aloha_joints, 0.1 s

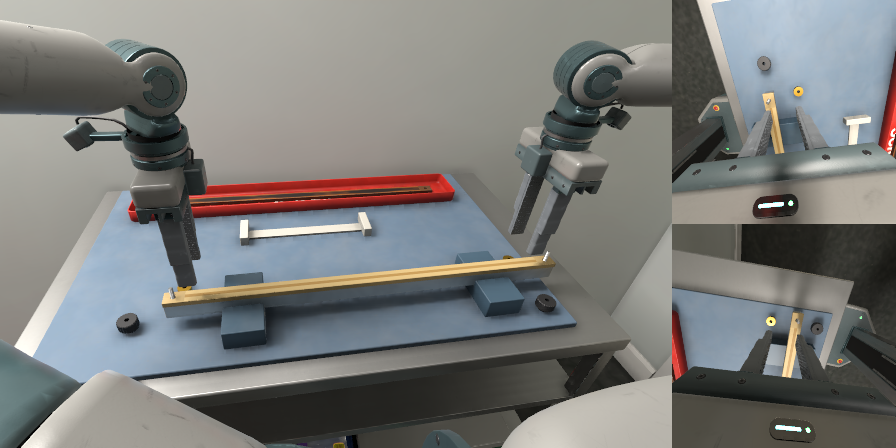R joints 111 37 -98 115 107 -87 -18, 518 -148 102, 0 0 -100, -100 -9 0, 44. L joints -30 121 33 121 113 -75 -40, 473 385 102, 0 -1 -100, 100 9 0, 45. Torso joints 568. Base. Camera 35 223 479, 81 -9 -58, -8 -100 3
[-0.527, 2.120, 0.569, 2.109, 1.967, -1.305, -0.697, 0.35, 1.938, 0.640, -1.713, 2.013, 1.870, -1.521, -0.318, 0.35, 0.568, 0.000, 0.000, 0.000]

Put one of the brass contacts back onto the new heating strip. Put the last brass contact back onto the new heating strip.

[-0.610, 2.125, 0.555, 2.003, 1.933, -1.271, -0.788, 0.35, 1.888, 0.639, -1.735, 1.937, 1.814, -1.509, -0.393, 0.35, 0.568, 0.000, 0.000, 0.000]
